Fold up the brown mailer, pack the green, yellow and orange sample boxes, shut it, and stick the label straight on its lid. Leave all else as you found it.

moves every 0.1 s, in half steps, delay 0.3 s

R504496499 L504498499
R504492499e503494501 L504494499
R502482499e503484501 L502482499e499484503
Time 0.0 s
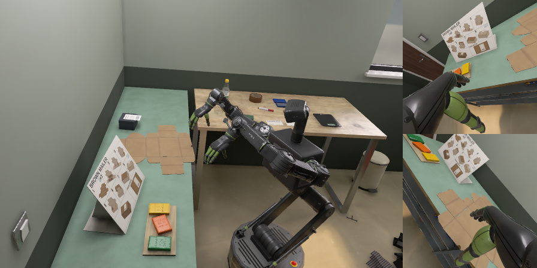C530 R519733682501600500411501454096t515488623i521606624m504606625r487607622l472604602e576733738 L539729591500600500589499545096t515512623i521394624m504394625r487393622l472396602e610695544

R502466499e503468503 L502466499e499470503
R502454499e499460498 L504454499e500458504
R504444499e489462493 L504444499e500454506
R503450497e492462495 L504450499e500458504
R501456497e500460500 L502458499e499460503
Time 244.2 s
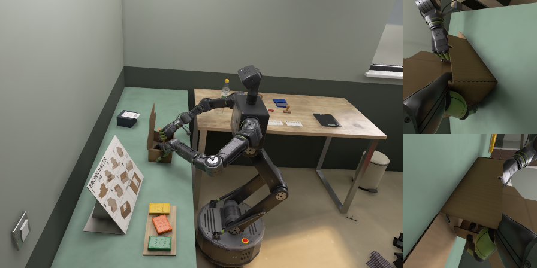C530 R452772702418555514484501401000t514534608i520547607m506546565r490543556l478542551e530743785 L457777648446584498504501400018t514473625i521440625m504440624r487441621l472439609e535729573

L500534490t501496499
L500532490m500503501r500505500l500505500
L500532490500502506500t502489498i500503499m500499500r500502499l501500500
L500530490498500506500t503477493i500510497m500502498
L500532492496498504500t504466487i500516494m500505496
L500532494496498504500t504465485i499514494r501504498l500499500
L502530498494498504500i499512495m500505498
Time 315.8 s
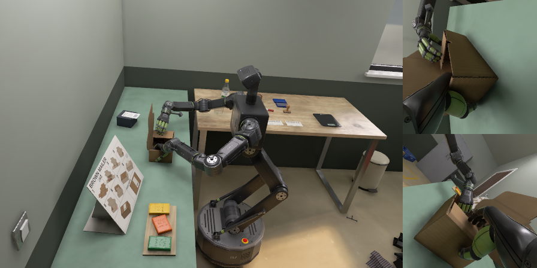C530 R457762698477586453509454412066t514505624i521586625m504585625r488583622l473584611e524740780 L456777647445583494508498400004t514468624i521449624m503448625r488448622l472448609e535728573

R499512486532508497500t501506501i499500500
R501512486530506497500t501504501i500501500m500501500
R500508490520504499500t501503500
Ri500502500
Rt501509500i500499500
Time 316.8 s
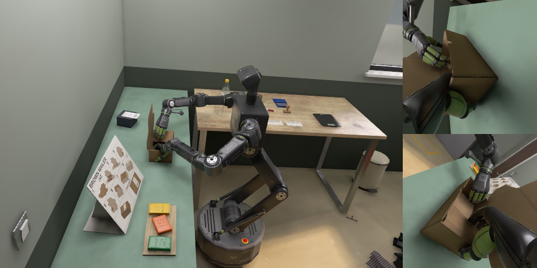C530 R456766697476596489502489401065t515505624i521586625m504584625r488581622l472583609e518731776 L456777647445583494508498400004t514468624i521449624m503448625r488448622l472448609e535728573

R502522504504500498500t502520499i500490500m500494500r500496500l500496500
R500524502504500498500t503519498i500489499m500493500r500495500l500495500
R502524500504502498500t503520497i500489498m500493499r500495500l500495500e500500500
R502522500504502500500t503522496i500489498m500494499r500494500l500495500
R502518500504500500500t503523495i500491498m500494499r500494500l500495500
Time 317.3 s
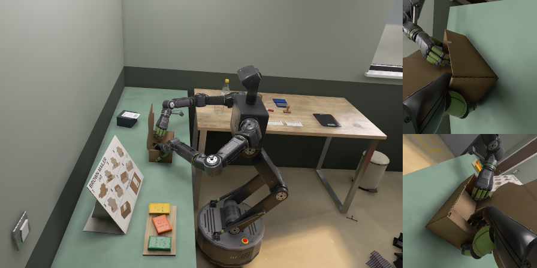C530 R456770699475597493501493400047t514515624i521577626m504577625r488578622l472579609e518732777 L456777647445583494508498400004t514468624i521449624m503448625r488448622l472448609e535728573

R502520500t503523495i500492499m500495499r500495500l500495500
R502518498502502498500t504523495i499492499m500495500r500496500l500496500
R504514498504502498500t504523495i499493499m500495500r500496500l500496500
R504510496504500498500t504523494i500493499m500495500r500496500l500496500
R504508498504500498500t505524493i500491498m500495499r500496500l500496500
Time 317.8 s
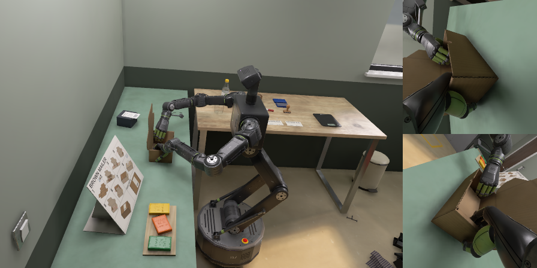C530 R456774701475597498499497400027t514525623i521566624m504568623r488570622l472572609e518731777 L456777647445583494508498400004t514468624i521449624m503448625r488448622l472448609e535728573

R502508500t505525492i500489497m500495498r500497500l500496500
R502508502502500498500t505526492i500488497m500494499r500497500
R504506504t505527491i500487496m500493498r500496499
R504506502t505528490i500486496m500493498r500495499l500498500
R504506502m500492498
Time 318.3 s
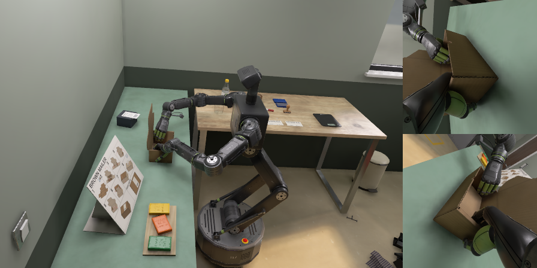C530 R456774702475597501499501400022t514528623i521565624m504565624r488565622l472566609e518731777 L456777647445583494508498400004t514468624i521449624m503448625r488448622l472448609e535728573

R504504502
hold
Ri499490497m500495498r500496499
Rt505526490i499488497m500493498l500497500
Rm500493498r500496499
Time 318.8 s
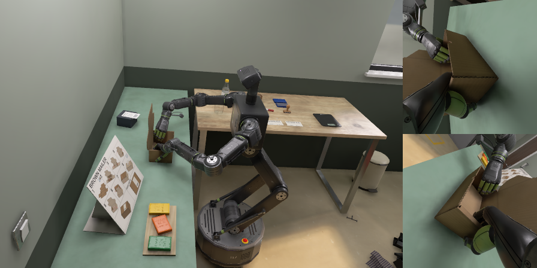C530 R456774703475597501499501400015t514532623i521561623m504562624r488562621l472564609e518731778 L456777647445583494508498400004t514468624i521449624m503448625r488448622l472448609e535728573

Rl501497500
Rt506526490i500490497m501495499l501497500
Rm501495499
R504502492498500500500t506525490r500498500l500498500
R506502494497498512500
